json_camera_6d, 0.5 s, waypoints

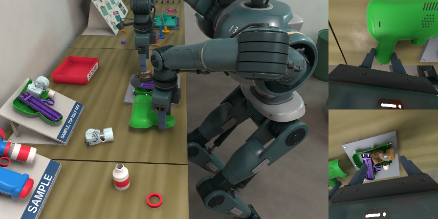R -73 -180 1038, 1 80 60, 5 -60 80, 93. L 2 31 852, 0 80 60, 28 -57 77, 45. Base. Camera 579, 0 -80 -60
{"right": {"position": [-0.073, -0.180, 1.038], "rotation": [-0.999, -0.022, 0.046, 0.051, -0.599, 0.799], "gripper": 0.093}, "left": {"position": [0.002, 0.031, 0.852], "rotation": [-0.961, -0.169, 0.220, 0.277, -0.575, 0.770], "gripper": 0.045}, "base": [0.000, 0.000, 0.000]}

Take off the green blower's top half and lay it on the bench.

{"right": {"position": [-0.074, -0.158, 1.055], "rotation": [-0.999, -0.025, 0.044, 0.050, -0.599, 0.799], "gripper": 0.093}, "left": {"position": [0.002, 0.048, 0.864], "rotation": [-0.961, -0.169, 0.219, 0.277, -0.575, 0.770], "gripper": 0.036}, "base": [0.000, 0.000, 0.000]}
